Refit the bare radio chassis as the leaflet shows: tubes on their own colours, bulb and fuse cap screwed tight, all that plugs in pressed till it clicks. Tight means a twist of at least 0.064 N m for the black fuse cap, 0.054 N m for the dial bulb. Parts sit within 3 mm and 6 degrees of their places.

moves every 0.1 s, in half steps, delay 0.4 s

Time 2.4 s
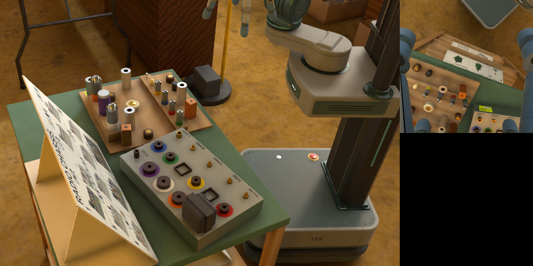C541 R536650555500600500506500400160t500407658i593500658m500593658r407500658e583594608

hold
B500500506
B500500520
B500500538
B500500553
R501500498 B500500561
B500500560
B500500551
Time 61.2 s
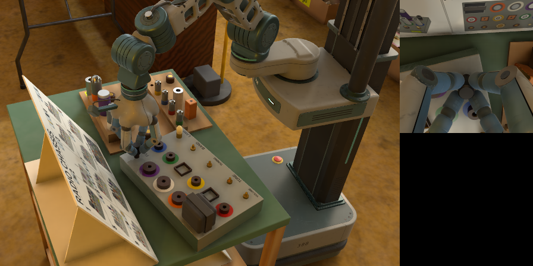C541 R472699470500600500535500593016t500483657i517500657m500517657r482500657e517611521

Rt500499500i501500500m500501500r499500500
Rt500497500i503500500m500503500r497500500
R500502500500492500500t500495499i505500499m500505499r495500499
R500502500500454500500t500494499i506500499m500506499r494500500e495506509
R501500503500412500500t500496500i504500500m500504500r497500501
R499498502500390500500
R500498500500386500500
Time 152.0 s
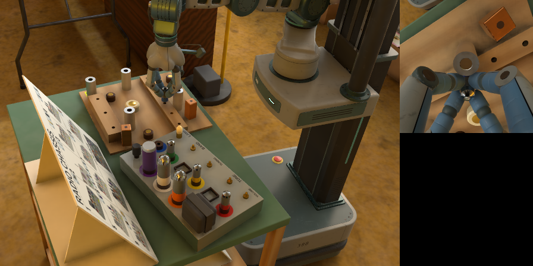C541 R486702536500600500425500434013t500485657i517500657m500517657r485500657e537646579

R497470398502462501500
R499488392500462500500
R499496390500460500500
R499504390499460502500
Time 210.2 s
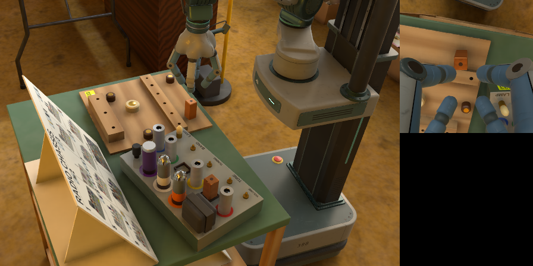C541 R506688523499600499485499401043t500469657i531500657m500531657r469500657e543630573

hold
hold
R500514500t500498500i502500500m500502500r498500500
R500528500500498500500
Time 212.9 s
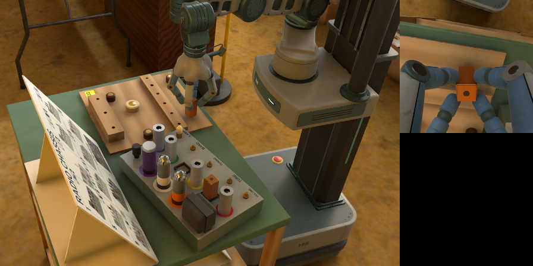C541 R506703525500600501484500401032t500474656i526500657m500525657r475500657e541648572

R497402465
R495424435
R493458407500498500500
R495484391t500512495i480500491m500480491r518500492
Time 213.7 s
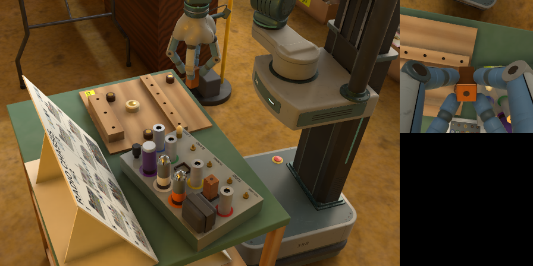C541 R504670511500600500485500401031t500474656i526500657m500524657r476500656e536613571

R494500382m501474486
R493504384
R494526394499498502500
R493552413
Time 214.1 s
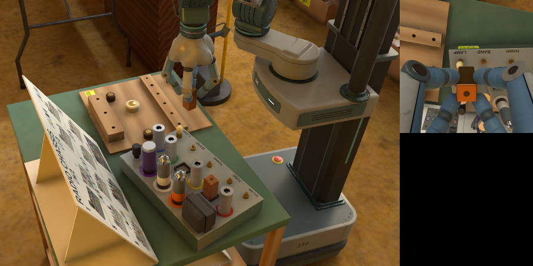C541 R503670486501600501487501401030t500475656i526500657m500524657r476500656e527613552

R496576450497498501500
R498588482497498501500
R500580500
R500560500t500513494i477500489m501477488r520500490
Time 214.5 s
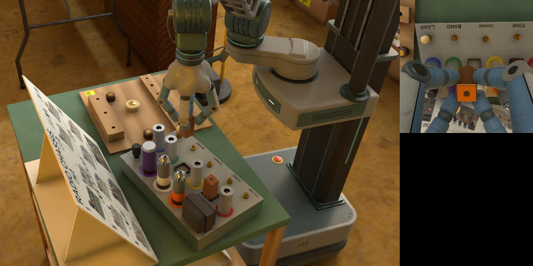C541 R502673464501600501487502401030t500475656i526500657m500524657r476500656e523614531

R500532500t500510496i482500492m501482491r516500493
R500512500m501482491
Rm501482492
Rm501482491
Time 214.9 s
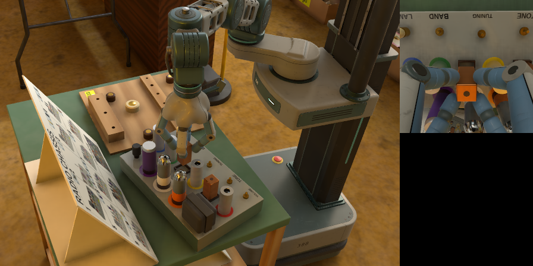C541 R501690459500600501488501401031t500475656i526500657m500524657r476500656e521631525

Rm501482491
R497500501497498501500m501482491
R496504501m501482491
R497508501500498500500m502482491
R501512498500498500500m502482491
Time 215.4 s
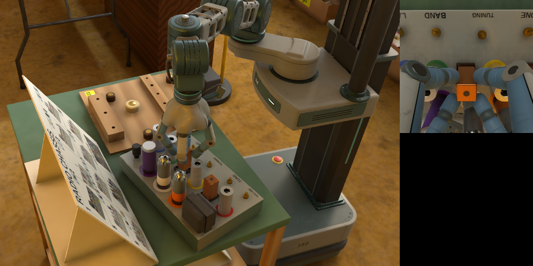C541 R501692459500600501488501401031t500474656i526500657m500524657r476500657e521636525

R501514498m502482491
R500514500m502482491r516499492
R500516500m502482491r516499492
R500516500i481499491m502482491r516499492
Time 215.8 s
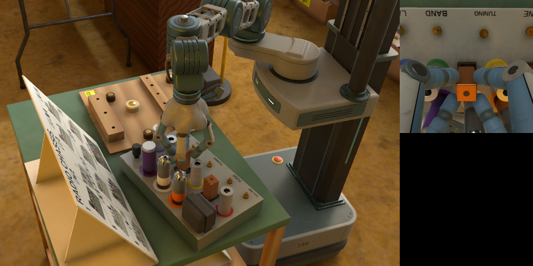C541 R501693459500600500489500401031t500474656i526500657m500524657r476500657e520637526

R500520500t500512495i479499490m502479490r518499491
R498524499t500514494i476499488m502477488r521499490
R498524499t500516493i474499487m502474487r523499488
R500526500m500474486r524500487
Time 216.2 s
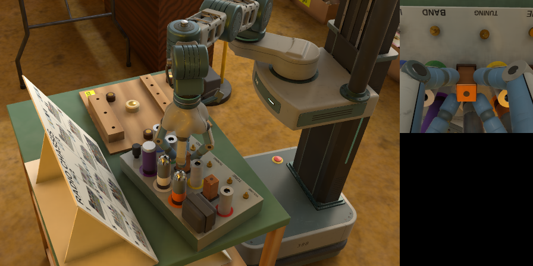C541 R501696459499600499490499401031t500474656i526500657m500524657r476500656e520640526

hold
R500524500
R500516500
R500508500
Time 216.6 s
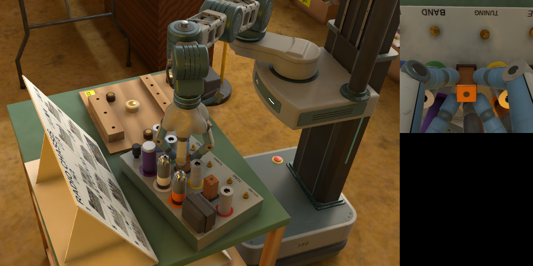C541 R501696459499600499490498401030t500475656i525500656m500524657r476500656e520641526

R500500500
R500494500
R500494500
R500494500t500514493i477500488m500477488r521500489
Rt500516493i474500487m500474487r524500488
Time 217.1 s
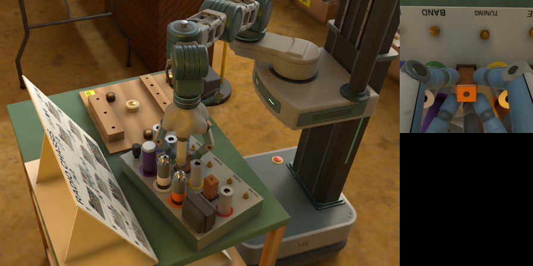C541 R501696459500600499490499401030t500475656i526500656m500524657r476500656e520640526

hold
Rt500512495i480500491m500480490r518500491
Rt500504498i493500497m500493497r506500497
R500494500t500499500i501500500m500501500r499500500
Rt500497500i503500500m500503500r497500500
R500492500
R500480500
R499460502
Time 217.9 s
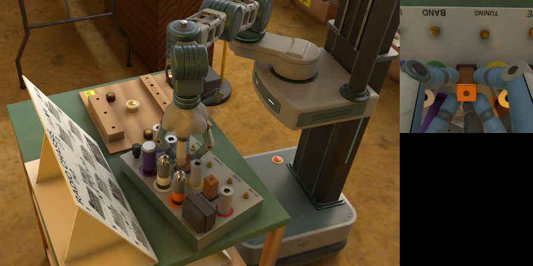C541 R501696459500600499490499401032t500474656i526500657m500524657r476500656e520640526

R497434509500502500500
R491420520t500499500i501500500m500503500r498500500
R474424544500502500500i502500500m500504500r497500500
R460438567t500498501r497500501
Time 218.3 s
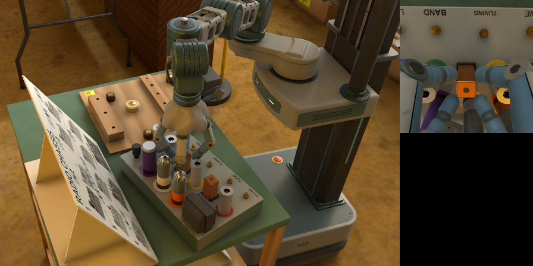C541 R501693459500600499490499401037t500471657i529500657m500527657r473500657e520638526

R450460586503504499500
R446480591
R444500591500502500500r499500500
R446518590500502500500
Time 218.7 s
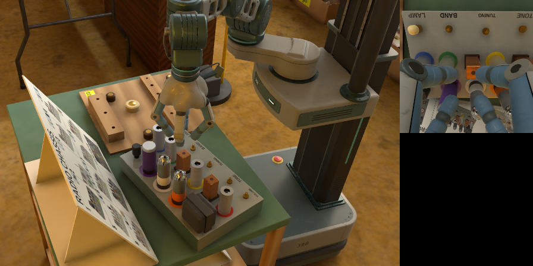C541 R498678463499600499489499401040t500470656i530500657m500529657r471500657e521623530

R453542583500504500500
R459564571
R467584554501502498500
R476596538501502498500
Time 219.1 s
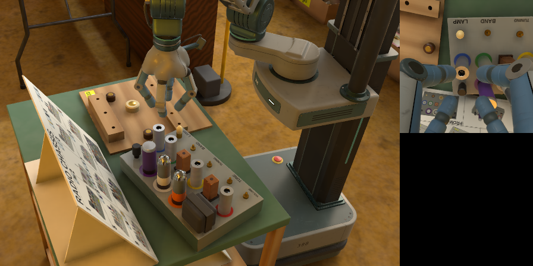C541 R487673482499600499487499401043t500469657i531500657m500531657r469500657e518617544

R486598523
R493590515
R496572507
R497554503
